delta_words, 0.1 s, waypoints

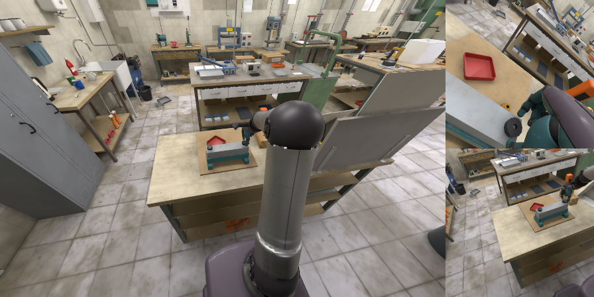R 127 550 634, 0 100 -1, -16 1 99, 25, tips 15 19 124, 15 74 125, 6 44 74, -10 41 65, -22 39 59. Base. Camera 708, 0 69 72, 100 0 0

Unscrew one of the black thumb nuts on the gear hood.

R up 1 away 1 tipaway 1 cw 33 open 1t500500500i500499500m500500500r500499500l500500500 B500500500
